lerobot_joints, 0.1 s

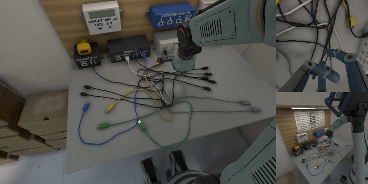R joints 8 -3 120 -13 35 45, 415 -98 917, 26 -19 -95, 69 -65 32, 31, tips 0 29 102, 19 11 146, -18 10 146. Torso joints 133. Base. Head -15 56. Camera 55 192 1371, 54 -14 -83, -26 -97 0
{"j1.pos": 8.1, "j2.pos": -2.5, "j3.pos": 119.9, "j4.pos": -13.0, "j5.pos": 35.0, "j6.pos": 45.1, "grip.pos": 22, "thumb_x.pos": 0.0, "thumb_y.pos": 28.5, "thumb_z.pos": 102.2, "index_x.pos": 18.7, "index_y.pos": 10.6, "index_z.pos": 146.1, "middle_x.pos": -18.3, "middle_y.pos": 10.1, "middle_z.pos": 146.2, "t1.pos": 133.2, "forward.pos": 0.0, "left.pos": 0.0, "turn_left.pos": 0.0, "pan.pos": -14.9, "tilt.pos": 55.9}

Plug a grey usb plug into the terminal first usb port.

{"j1.pos": 13.4, "j2.pos": -4.1, "j3.pos": 121.8, "j4.pos": -15.7, "j5.pos": 38.1, "j6.pos": 53.9, "grip.pos": 22, "thumb_x.pos": 0.0, "thumb_y.pos": 28.2, "thumb_z.pos": 101.9, "index_x.pos": 18.1, "index_y.pos": 10.0, "index_z.pos": 145.9, "middle_x.pos": -18.6, "middle_y.pos": 10.2, "middle_z.pos": 145.9, "t1.pos": 133.2, "forward.pos": 0.2, "left.pos": 0.0, "turn_left.pos": 0.0, "pan.pos": -14.9, "tilt.pos": 55.9}
